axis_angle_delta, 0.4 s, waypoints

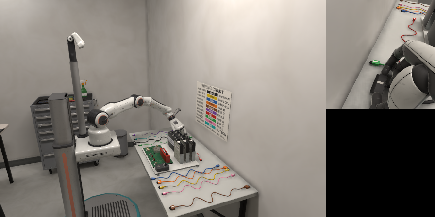R 838 201 3, 47 -1 -88, -4 -100 -1, 27, tips 23 33 158, 23 100 158, 9 61 97, -14 57 87, -30 57 78. Base. Camera 36 -1400 814, 33 90 -29, 94 -34 -1

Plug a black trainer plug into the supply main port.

position: -0.1 -0.1 0.3; rotation: 0.58 0.33 -0.75 0.7; gripper: 1.2; thumb: 0.2 2.2 -0.7; index: 0.3 -2.1 -0.9; middle: 0.0 0.0 -0.6; ring: 0.0 0.2 -0.6; little: 0.0 0.2 -0.5
